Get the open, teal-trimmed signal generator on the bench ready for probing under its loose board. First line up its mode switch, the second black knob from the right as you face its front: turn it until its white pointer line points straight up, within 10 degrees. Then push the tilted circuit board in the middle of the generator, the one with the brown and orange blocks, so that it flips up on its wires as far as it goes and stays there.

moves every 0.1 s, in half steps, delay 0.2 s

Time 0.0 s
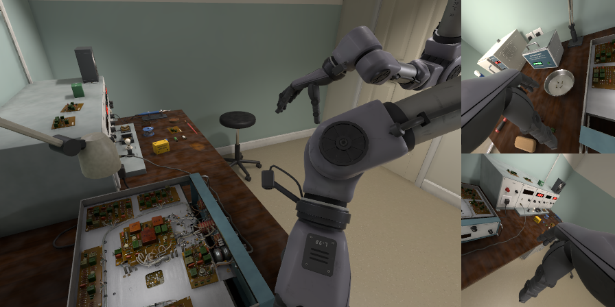C528 R548561427489599498420492560096t515488623i526605624m505606625r484606622l460602603e648533442 L519588301496600500536501593096t515512623i526395624m505394625r484394622l460398603e596491312

hold
Rm500498500
Rm500481499r501490501l500498501
Rm500456485r504458494l505476507
Rm500444462r505436467l511447495
Ri500499500m500457456r504447447l512439467
Rm500481467r501476456l508460453
Rm500495486r500496477l502488464
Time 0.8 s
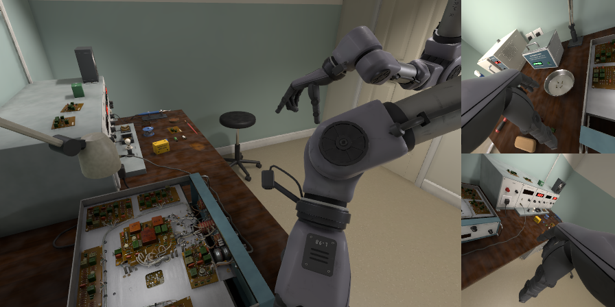C528 R548561427489599498420492560074t515488623i526605625m505548592r489543593l471550599e648533442 L519588301496600500536501593096t515512623i526395624m505394625r484394622l460398603e596491312

Ri500501500m500498493r500499493l499501484
Rm500500495r500500495l500501494
B504504500
B512514501
Rr500500499l500500499 B521525501
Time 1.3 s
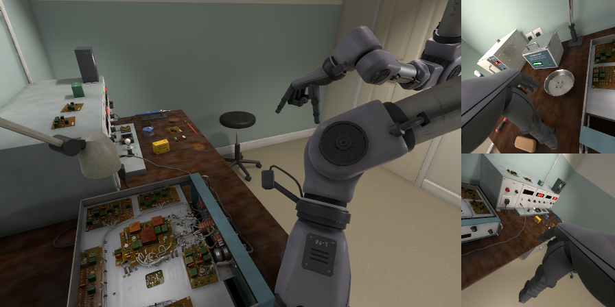C528 R548561427489599499420492560072t515488623i526605624m505544574r489540567l473538561e648533441 L519588301496600500536501593096t515512623i526395624m505394625r484394622l460398603e596491311

B526530501
B522525501
B512513501
hold
hold
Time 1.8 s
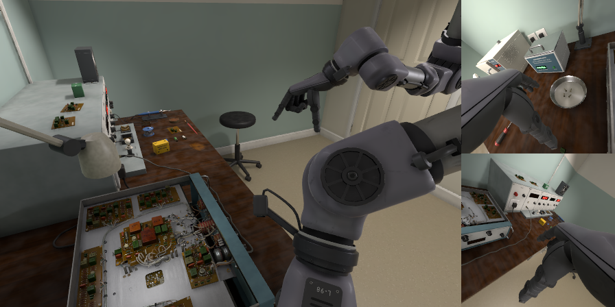C528 R543561411489599498420492560072t515488623i526605625m505544574r489540566l473538560e643533428 L514588285496600500535501594096t515512623i526395624m505394625r484394622l460398603e592491298

hold
hold
hold
hold
R500504500 L500504500
R500514500e500514500 L500514500e500514500
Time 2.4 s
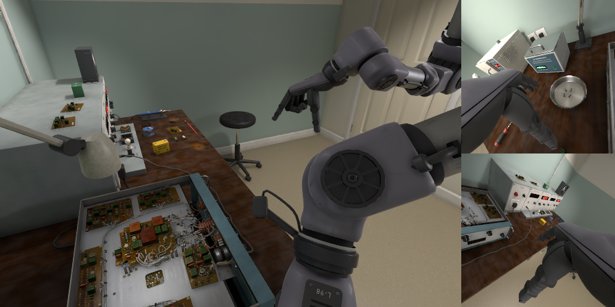C528 R543561412489599498420492560072t515488623i526605625m505544574r489540566l473538560e643533427 L514588286496600500535501594096t515512623i526395624m505394625r484394622l460398603e592491297

R500530500e500532500 L502530501e498528499
R500546500e500544500 L500546500e504552501
R500554500e503544499 L500556500e519582507
R502552501e503544499 L500554500e513570505
R502546501e500544500 L500546500e502548501
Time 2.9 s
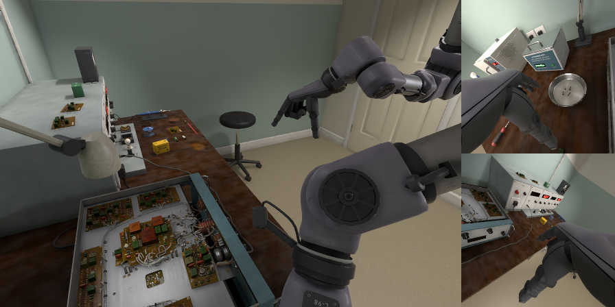C528 R543568412489599498420492560072t515488623i526605625m505544574r489540566l473538560e643540427 L514595286496600500535501594096t515512623i526395624m505394625r484394622l460398603e593502298

R498542499e500544500 L496542499e498542499
R498546499e500544500 L500546500e504550501
R502542501e500542500 L500542500e500542500
R500532500e497544501 L500532500e483510494
Re495530502 Le479490493
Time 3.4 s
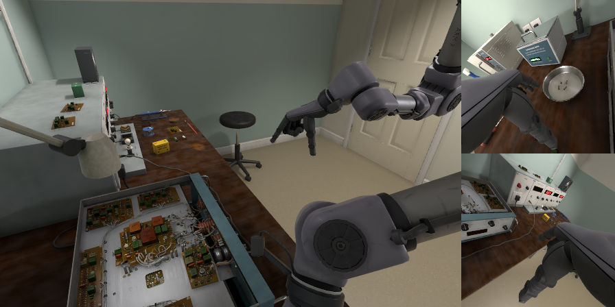C528 R543580412489599498420492560072t515488623i526605625m505544574r489540566l473538560e643549427 L514607286496600500535501594096t515512623i526395624m505394625r484394622l460398603e594513298

hold
hold
L502502501
hold
R500502500t500501500i500498500
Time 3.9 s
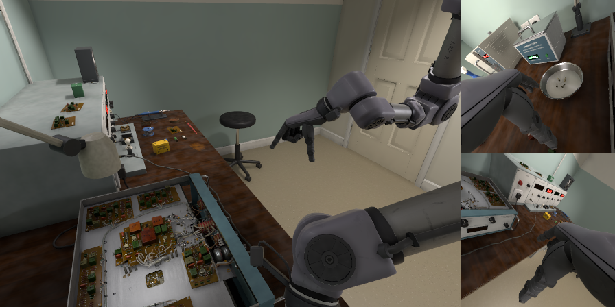C528 R543583412489599498420492560072t515488623i526605625m505544574r489540566l473538560e643555427 L514610286496600500535501594096t515512623i526395624m505394625r484394622l460398603e591513297

R492506497495504502500t500504501i500495501
R482510496491508507500t500508501i499492501
R472514495485514512500t500510501i499491501
R465520492481518512500t500511500i499490500
R461522491478520516500t500511500i499490500
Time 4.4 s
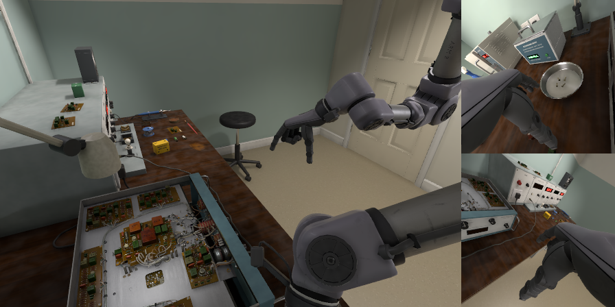C528 R541585411486599495423492563063t515493624i525598626m505544574r489540566l473538560e642555428 L514611286496600500535501594096t515512623i526395624m505394625r484394622l460398603e592514297

R456524491477522517500t500511500i499489500
R456526491477522517500t500511500i499489500
R457524489475522517500t500511500i499489500
R455524489475522517500t500510500i499492500r500500499l500500499
R457526489477522517500t500498500i500499500r500501500l500499500
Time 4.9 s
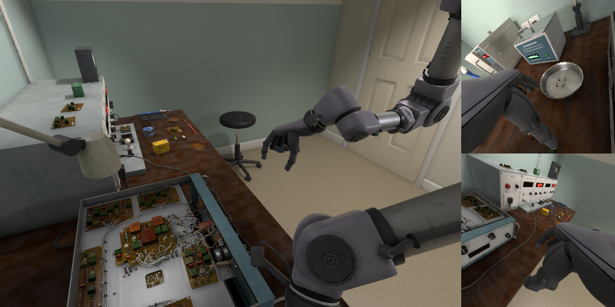C528 R529591408470593479437496577038t515510624i524582626m505544574r489540566l473538560e636557426 L514611286496600500535501594096t515512623i526395624m505394625r484394622l460398603e592514297

R457526489477522517500t500499500i500499500r500501500
R458526487475522517500i500498500r500500501
R458524487475522517500t501517498i499481496m500500498r500500498l500501499
R458524487477522517500t500501500i500499500m500499500r500499500l500501500
R458526487477524517500t500501500i500502500m500500501
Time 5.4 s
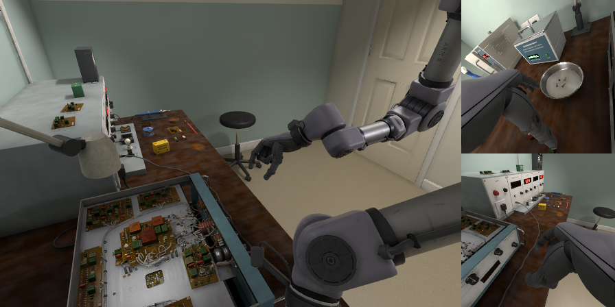C528 R518597405452582468453506588031t515514624i523576626m505544574r489540566l473537560e630559422 L514611286496600500535501594096t515512623i526395624m505394625r484394622l460398603e592514297

R458526487477522517500i501510502
R457526489475522517500
R455528489475522517500i500502500
R454528486478520516500
R452532481480518514500
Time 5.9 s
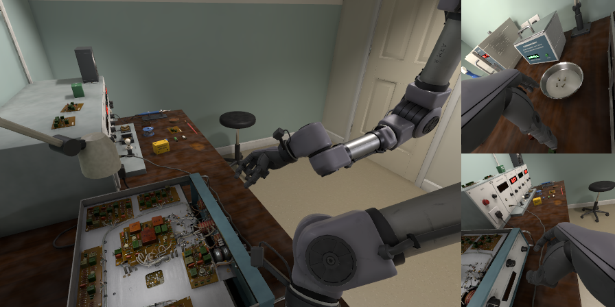C528 R507602402435567464468518593027t515517624i523575626m505544574r489540566l473538559e624560417 L514611286496600500535501594096t515512623i526395624m505394625r484394622l460398603e592514297

R457528483487512508500
R463526485
R474518489
R484512492
R493506495
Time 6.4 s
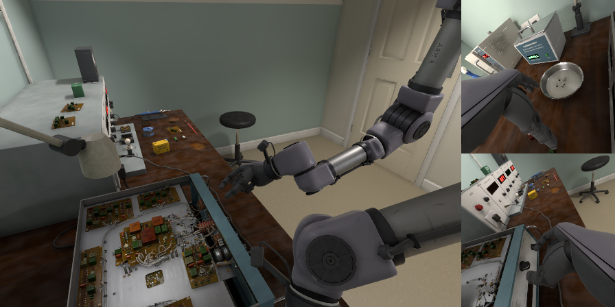C528 R494610398425555465477529593028t515517624i523576626m505544574r489540566l473538560e613561409 L514611286496600500535501594096t515512623i526395624m505394625r484394622l460398603e592514297

hold
hold
hold
R489508494t500503500i500497500
R481516489t500505500i500495500
R477516486
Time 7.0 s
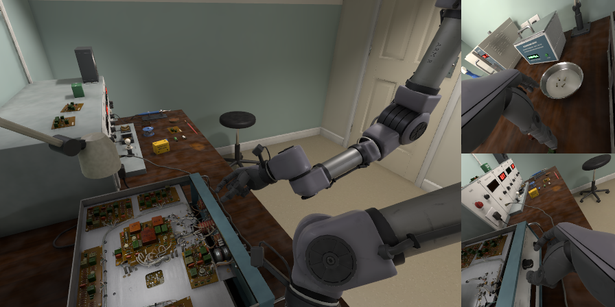C528 R493611397425555464477529593028t515517624i523576626m505544574r489540566l473538560e611561407 L514611286496600500535501594096t515512623i526395624m505394625r484394622l460398603e592514297

R483512488t500504500i500495500
R492508493t500504500i500495500
Ri500495500
Rt500503500i500495500
Rt500504500i500495500
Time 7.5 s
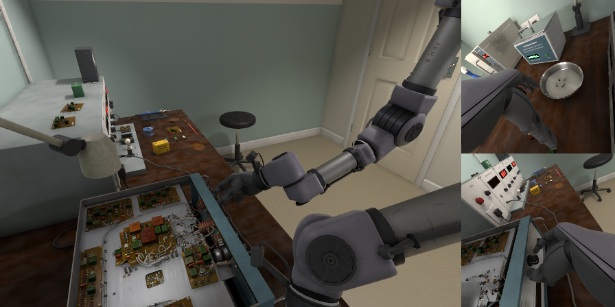C528 R489614394425555465477529593018t515524624i522568626m505544574r489540566l473538560e606560404 L514611286496600500535501594096t515512623i526395624m505394625r484394622l460398603e592514297

Ri500495500
Rt500504500i500495500
Rt500504500i500500499
Rt500504500i500501500
Rt499504500
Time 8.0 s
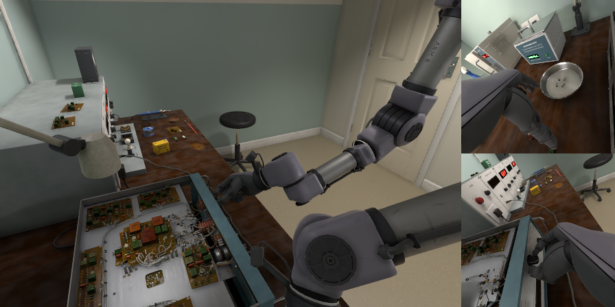C528 R489614394425555465477529593011t515528624i522563626m505544574r489540566l473538560e606560404 L514611286496600500535501594096t515512623i526395624m505394625r484394622l460398603e592514297

Rt499504500
Rt500504500
Rt500502500
Rt501506498i499492498m500500499r500501499l500500499
Rt502512496i499485495m500500497r500500497l500500497
Rt502518494i498481493
Rt502517494m500500497r500500497
R499500502496500499500t502518493m500500497r500500497l500500498
R499500502489500496500m500500497r500500497l500500498
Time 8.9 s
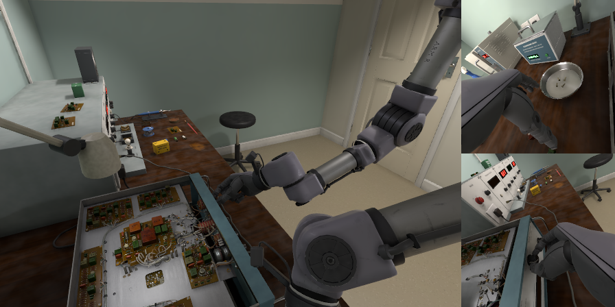C528 R489614394425555464477529593004t515534624i522562625m505544572r489540564l473538557e606560404 L514611286496600500535501594096t515512623i526395624m505394625r484394622l460398603e592514297

R501500504480502491500t502517494m500500497r500500497l500500498
R500500506475502487500i499482493m500500497r500501497l500500498
R500502506471500486500
R501502504469498485500t504518494m500500497r500501498l500501498
R501502504467500484500
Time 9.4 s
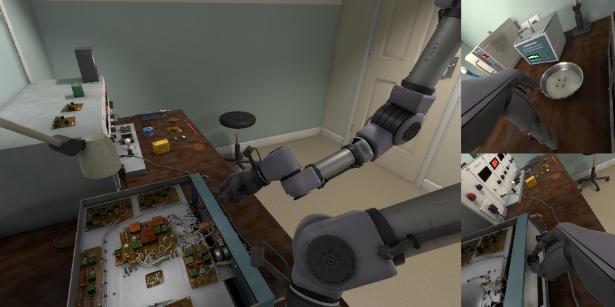C528 R488614394427555458480541589003t513534624i522561625m505544568r489540559l473538554e606560406 L514611286496600500535501594096t515512623i526395624m505394625r484394622l460398603e592514297

R501502503467500484500i499485494m500500497r500501498l500501498
R501502503467500484500t506519493i499486495m500501498
R501502503467500484500
R501502503467500484500t507519493m500501499r500501499l500501499
R501504503467498484500
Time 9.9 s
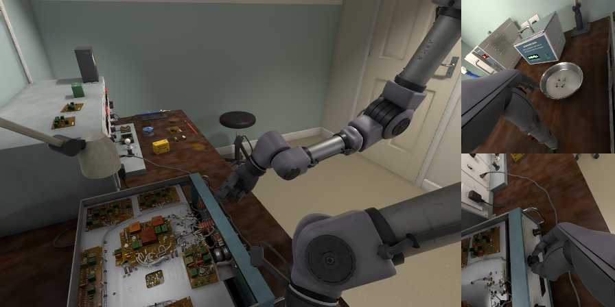C528 R488614394434549443487567573003t512534624i522559624m505544564r488542556l473539552e603559413 L514611286496600500535501594096t515512623i526395624m505394625r484394622l460398603e592514297

R501504503467498484500
R501504503465500484500
R501504503467500484500
R501504503469500485500
R501502503474498489500
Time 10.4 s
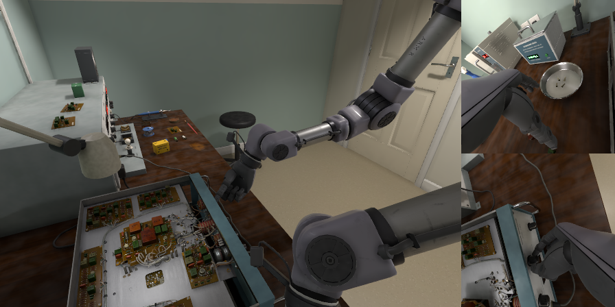C528 R488614394440539430496586551004t513534624i522560625m505545563r488543555l472540551e599556422 L514611286496600500535501594096t515512623i526395624m505394625r484394622l460398603e592514297

R501502503480498491500
R502502501486500493500
hold
hold
hold
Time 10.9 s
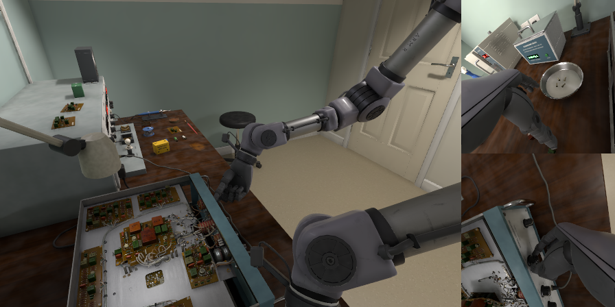C528 R488614394443528423505595531004t514534624i522560625m505545563r488543555l472540551e594552428 L514611286496600500535501594096t515512623i526395624m505394625r484394622l460398603e592514297

R509500505t502510497i499492497
R518498508502498501500t499500500i500499500
R535488516506494502500t500499500i500500499
R543478521509488503500i500500499
R527464514514480507500t500498500m500500501r500500501
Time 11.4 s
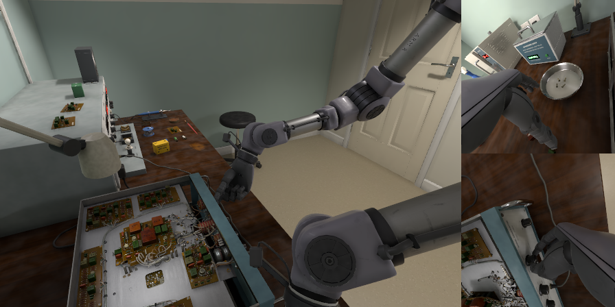C528 R490614395444529423505595532005t514534624i522563626m505545563r488543555l472540551e595552429 L514610286496600500535501594096t515512623i526395624m505394625r484394622l460398603e592514297

R504458501519472511500t500494500i500506501m500499505r500498505l500499504
R492452493523468512500t501490500i501509501m500500506r500497506
R492456493523470512500t501488500i501511501m500500506r500497507l500499505
R488454492523470512500t501488500i501511500m500500506r500499506l500499505
R482458490521468512500i501507500m500499505
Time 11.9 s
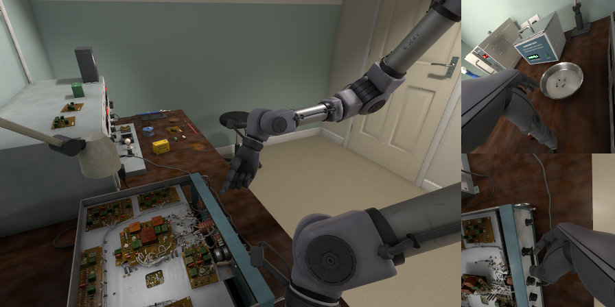C528 R495603397460540417488587548018t515525624i522570626m505545569r489540561l473539555e599550437 L514611286496600500535501594096t515512623i526395624m505394625r484394622l460398603e592514297

R472460482521468512500i500503500m500499504l500499503
R466464476523468512500
R462466470523470512500r500500501
R461468472523470512500
R459470471523470512500
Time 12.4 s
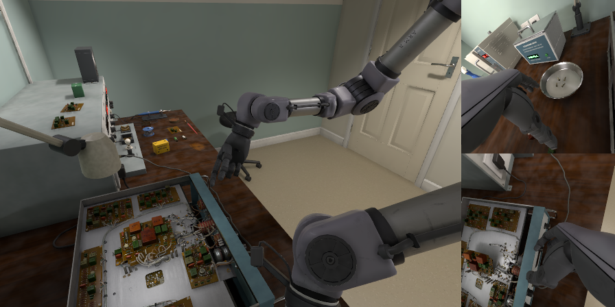C528 R490595393476551418467575557028t515517624i523576626m505544574r489540565l473538559e593550434 L514611286496600500535501594096t515512623i526395624m505394625r484394622l460398603e592514297

R461476467524470510500
R460486463524470510500
R459492460523470512500
R458496458523470512500
R458498458523470512500
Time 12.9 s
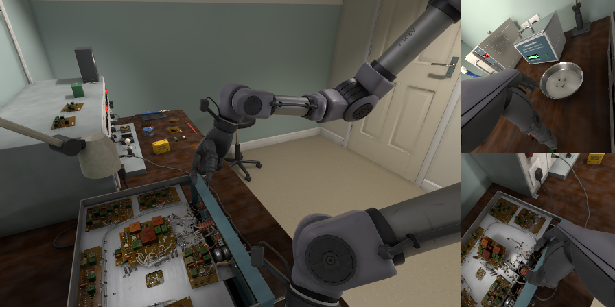C528 R480590385492566426444559558028t515517624i523576626m505544574r489540566l473538559e582549420 L514611286496600500535501594096t515512623i526395624m505394625r484394622l460398603e592514297

R457506460523470512500
R458516462521470512500
R456528462521472512500
R456534462521474512500
R464542464514484507500
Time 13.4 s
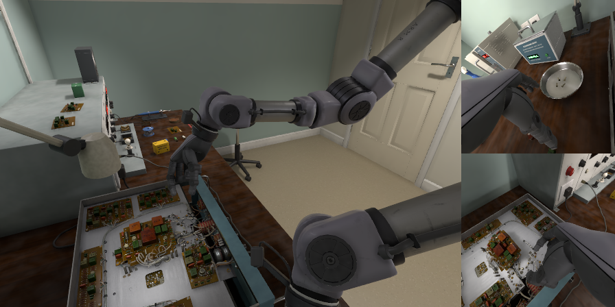C528 R469592375503579439424541550028t515517624i523576626m505544574r489540566l473538559e571544403 L514611286496600500535501594096t515512623i526395624m505394625r484394622l460398603e592514297

R472546471
R483540481502500501500
R489528488
R494514494
R499506497
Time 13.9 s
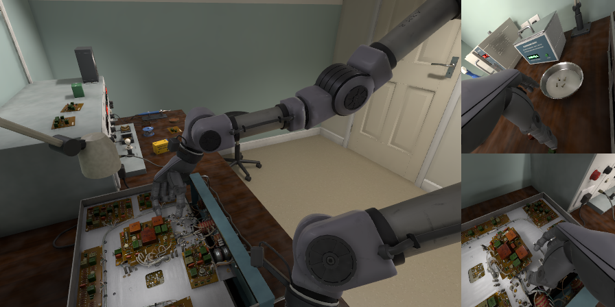C528 R462602368506584447417534545028t515517624i523576626m505544574r489540566l473538559e559533389 L514611286496600500535501594096t515512623i526395624m505394625r484394622l460398603e592514297

hold
hold
R505504493
R508508484
R512508477
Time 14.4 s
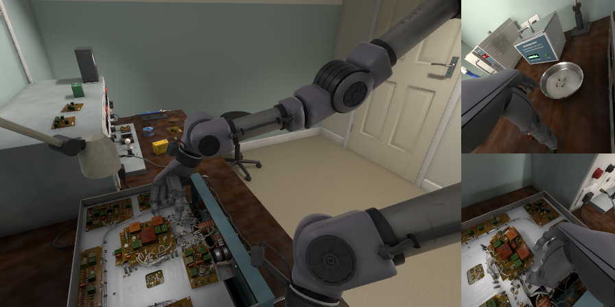C528 R462603367505584447417534545028t515517624i523576626m505544574r489540566l473538559e559532388 L514611286496600500535501594096t515512623i526395624m505394625r484394622l460398603e592514297

R510500476
R509484480
R507468481
R509460480
R510454476
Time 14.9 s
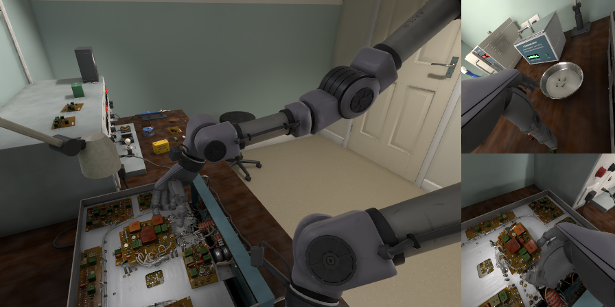C528 R464601362505584447418534545029t515517624i523577626m505544574r489540566l473538559e562536386 L514611286496600500535501594096t515512623i526395624m505394625r484394622l460398603e592514297

R514456471
R514456467
R514466467
R512474470i500498500
R510484476
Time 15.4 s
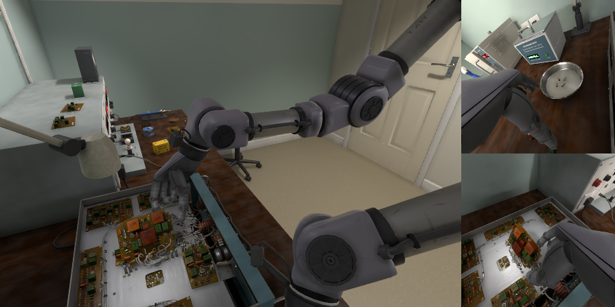C528 R468591354505584447417534545029t515517624i523577626m505544574r489540566l473538559e567539384 L514611286496600500535501594096t515512623i526395624m505394625r484394622l460398603e592514297

R508490484
R503494491
Ri500495499
hold
Ri499492499
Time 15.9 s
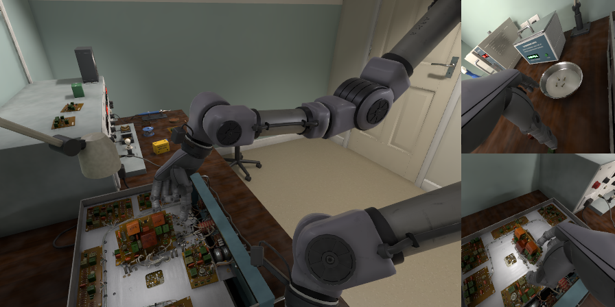C528 R469588352506585447418534546031t515516624i524580626m505544574r489540566l473538559e568540382 L514611286496600500535501594096t515512623i526395624m505394625r484394622l460398603e592514297

R499496497t500496500i500496499
R497484509t500492500i500500499
R495470526t500489501i501504500
R510452546502500505500t500489500i501509500
R528446559506502506500t500489500i501513500
R548460576511506510500t500489500i501513500
R551478590516510516500t500488500i501512500
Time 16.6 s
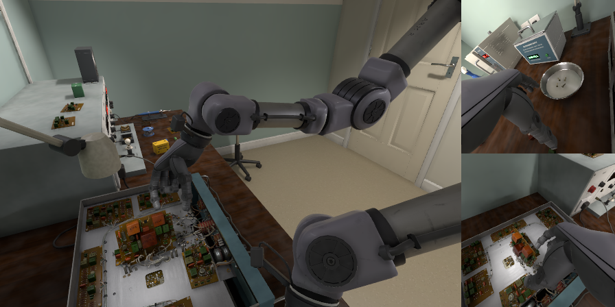C528 R470581358503585448417532546046t515505625i524587626m505544574r489540566l473538559e571544389 L514610286496600500535501594096t515512623i526395624m505394625r484394622l460398603e592514297

R555490597519512519500t500489499i501511500
R557492598519512519500t500492498i501507499
R555492597519510519500t500496499
R553492597519510517500
R548492587518510517500
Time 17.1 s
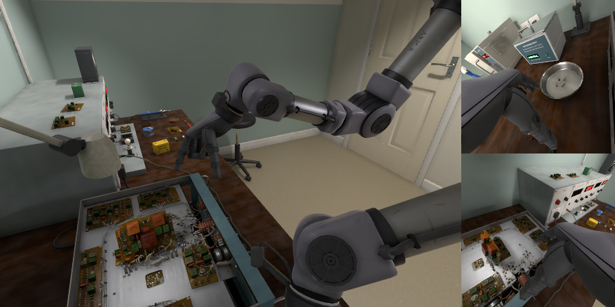C528 R482576379488591459418514556069t515490624i526604625m505544574r489540566l473538559e585553402 L515611286496600500535501594096t515512623i526395624m505394625r484394622l460398603e592514297

R541492571514510513500
R530496553511506510500
R522496539508504507500
R511498523
hold
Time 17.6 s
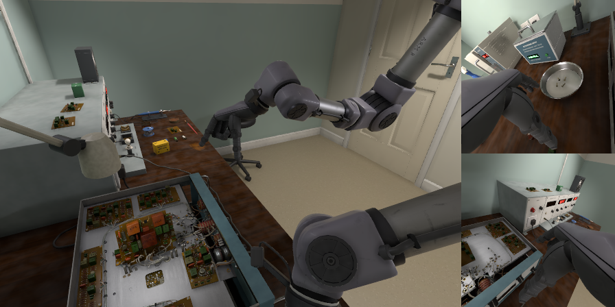C528 R493574400472593475423494563070t515488623i525601626m505544574r489540566l473538559e601556423 L514611286496600500535501594096t515512623i526395624m505394625r484394622l460398603e592514297

hold
hold
hold
hold
hold
